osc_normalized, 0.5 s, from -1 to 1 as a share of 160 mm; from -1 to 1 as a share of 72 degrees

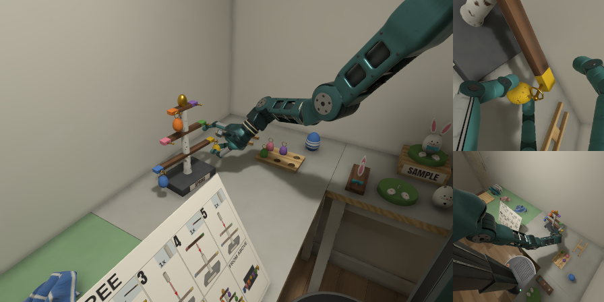R 645 -49 92, 81 10 -58, 39 -82 41, 64, tips 0 -24 153, 62 36 153, -22 12 154. Base. Camera 52 612 617, 54 -66 -53, -77 -64 1

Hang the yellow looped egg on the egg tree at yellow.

[0.055, 0.001, -0.033, 0.000, 0.000, 0.000, 0.33, 0.000, 0.000, 0.000, 0.000, 0.000, 0.000, 0.000, 0.000, 0.000, 0.000, 0.000, 0.000]
